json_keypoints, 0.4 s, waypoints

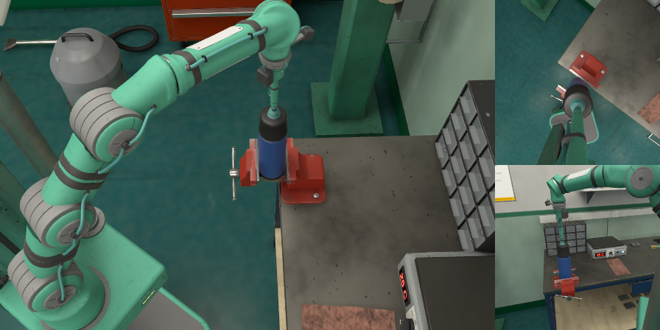R 212 614 313, 1 1 -100, 99 -11 1, 0. Camera 618 -16 1297, -33 41 -85, 81 59 -2
{"arm": {"points": [211.1, 613.1, 433.2, 201.9, 615.5, 313.2, 221.8, 613.3, 313.3]}}

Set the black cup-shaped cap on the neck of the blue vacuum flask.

{"arm": {"points": [212.0, 614.6, 422.2, 184.3, 626.5, 302.2, 239.3, 602.5, 302.1]}}
